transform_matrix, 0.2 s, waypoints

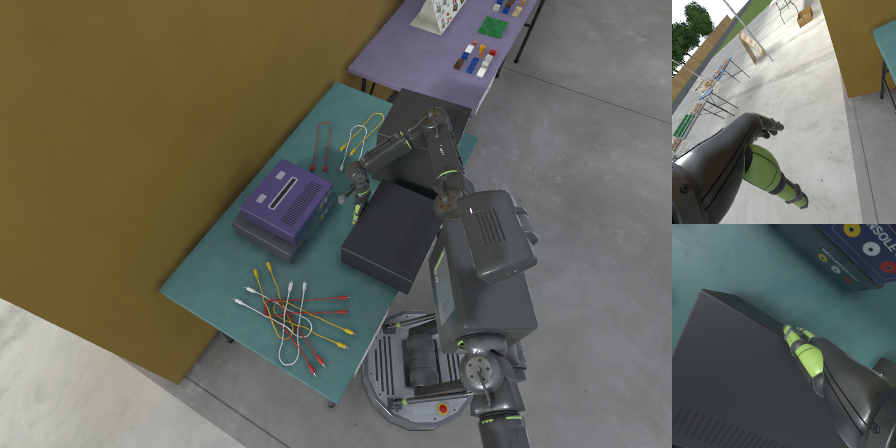R 234 -381 118, -68 49 -55, 45 -32 -83, 31, tips 55 103 76, 27 144 97, 4 154 101, -18 144 98, -41 124 84. L 391 540 441, 0 0 -100, -100 0 0, 96, tips 15 12 123, 21 -106 124, 4 -106 125, -13 -107 122, -28 -104 102. Base. Camera 379 384 1391, 0 -51 -86, -100 0 0
right matrix: 0.581 0.454 -0.675 0.234 0.814 -0.317 0.487 -0.381 0.007 -0.833 -0.554 0.118; gripper: 0.031; thumb: 0.055 0.103 0.076; index: 0.027 0.144 0.097; middle: 0.004 0.154 0.101; ring: -0.018 0.144 0.098; little: -0.041 0.124 0.084
left matrix: 0.001 -1.000 -0.003 0.391 -1.000 -0.001 0.002 0.540 -0.002 0.003 -1.000 0.441; gripper: 0.096; thumb: 0.015 0.012 0.123; index: 0.021 -0.106 0.124; middle: 0.004 -0.106 0.125; ring: -0.013 -0.107 0.122; little: -0.028 -0.104 0.102
base: 0.000 0.000 0.000

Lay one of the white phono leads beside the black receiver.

right matrix: 0.603 0.415 -0.682 0.220 0.798 -0.318 0.512 -0.371 -0.004 -0.852 -0.523 0.119; gripper: 0.035; thumb: 0.060 0.100 0.077; index: 0.027 0.144 0.096; middle: 0.004 0.155 0.100; ring: -0.018 0.139 0.103; little: -0.041 0.103 0.100
left matrix: 0.000 -1.000 0.000 0.390 -1.000 0.000 -0.001 0.541 0.001 0.000 -1.000 0.441
